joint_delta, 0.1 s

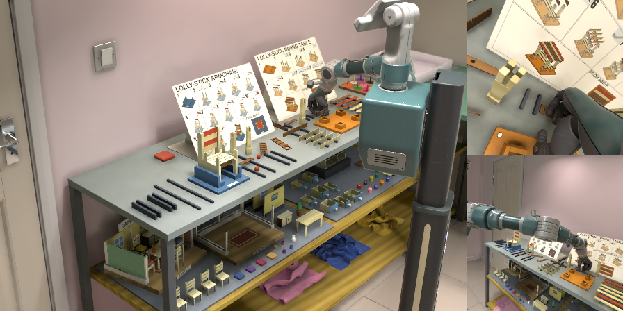R joints 69 84 -90 60 87 -48 13, 429 -689 5, -23 3 -97, 81 -55 -21, 16, tips 17 25 106, 17 68 107, 6 43 74, -10 40 66, -21 39 60. Torso joints 661. Base. Camera -211 1771 1037, 34 -83 -43, -92 -38 1

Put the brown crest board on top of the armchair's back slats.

R499498499498502499499501t500500500i499501501m500500500l500500500 B500500500
